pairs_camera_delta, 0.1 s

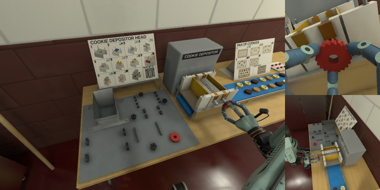R 468 58 662, -28 -68 68, 60 43 67, 45, tips 0 -29 146, 27 16 146, -26 16 146. Base. Camera 1437, 0 -71 -70

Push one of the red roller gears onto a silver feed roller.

position x=+0 y=+0 z=+1 rotation rx=+0.0 ry=+0.4 rz=+0.4 grip=-15 thumb thumb_x=+0 thumb_y=+32 thumb_z=-17 index index_x=-38 index_y=-24 index_z=-26 middle middle_x=+38 middle_y=-22 middle_z=-25 | base forward=+0 left=+0 turn_left=+0.0
